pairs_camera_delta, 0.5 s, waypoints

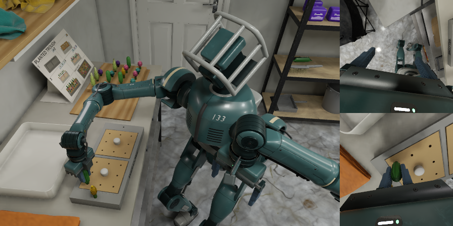R -334 249 1025, -2 75 66, 40 -60 69, 25. L 170 198 701, -2 75 66, -70 -48 53, 110. Base. Camera 960, 2 -75 -66

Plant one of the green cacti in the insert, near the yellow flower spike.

R: position x=+0 y=+2 z=+2 rotation rx=+0.1 ry=+0.1 rz=+0.0 grip=+15 | L: position x=+0 y=+0 z=+0
